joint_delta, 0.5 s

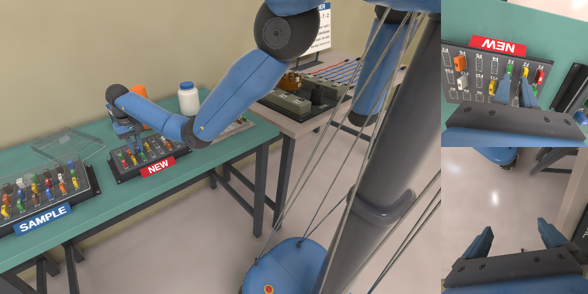R joints 69 3 110 0 -114 7, 211 -554 48, 0 0 -100, 97 24 0, 94. L joints 27 33 77 0 -109 -27, 559 463 97, 0 0 -100, 0 100 0, 22. Torso joints 830. Base. Camera -234 568 614, 68 -42 -60, -56 -82 -6

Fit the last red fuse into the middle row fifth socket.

L373448587504464634500 B500500500
